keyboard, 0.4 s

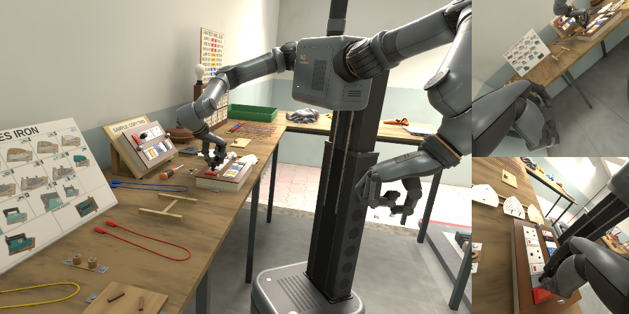R -64 377 1127, 4 100 2, 82 -5 56, 11, tips 16 31 123, 24 57 124, 6 59 125, -14 43 56. L 296 262 534, 0 100 1, 95 1 -32, 11, tips 17 -27 108, 26 -66 109, 6 -44 75, -13 -40 67. Base. Camera 463, 2 30 95, 100 -6 0

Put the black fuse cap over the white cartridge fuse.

R> d2 f2 e48 x11
